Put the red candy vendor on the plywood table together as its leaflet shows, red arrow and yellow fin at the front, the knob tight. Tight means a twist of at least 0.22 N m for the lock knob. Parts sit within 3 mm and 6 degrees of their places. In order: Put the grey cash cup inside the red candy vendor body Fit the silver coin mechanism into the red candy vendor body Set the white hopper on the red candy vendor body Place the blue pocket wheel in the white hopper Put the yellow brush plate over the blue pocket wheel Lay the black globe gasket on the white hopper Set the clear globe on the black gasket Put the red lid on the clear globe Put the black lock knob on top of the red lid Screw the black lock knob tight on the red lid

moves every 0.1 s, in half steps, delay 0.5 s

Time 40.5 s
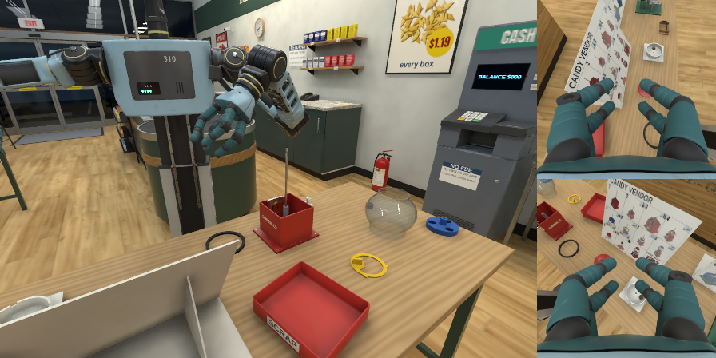C523 R371533360568569476466500406024t519480631i519520631m481520631r481480631e296501440 L471532378444569454436499577033t519525631i519475631m481475631r481525631e521535465

R478618491497508495500t500486499r500484499
R476620490497508497500
R476620490497508497500
R476620490497508497500i500501500
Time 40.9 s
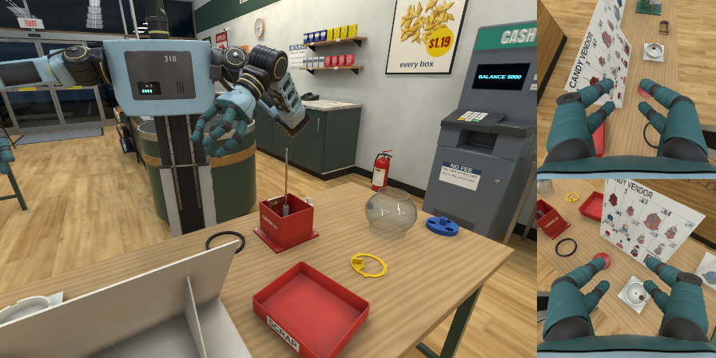C523 R370540359569568474465500406063t519460632i519538632m481538632r481462632e295502441 L471532378444569454436499577033t519525631i519475631m481475631r481525631e521535465

R476620490497508495500
R478618491499508496500
R479612491497508497500e534558487
R483594494
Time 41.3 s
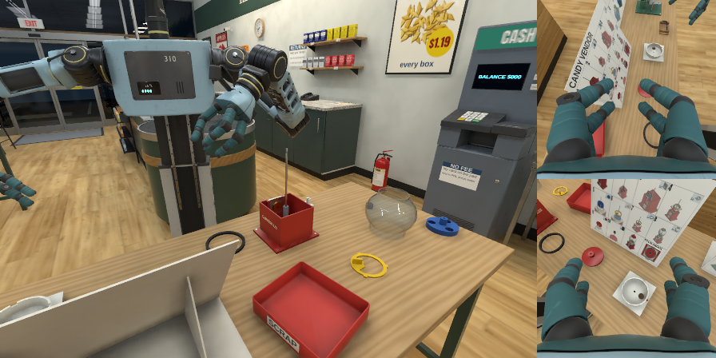C523 R365562357570565470461500408112t519434631i519565631m481565631r481435631e296508441 L471532378444569454436499577033t519525631i519475631m481475631r481525631e521535465

R487568495498506500500
R492538498
hold
hold
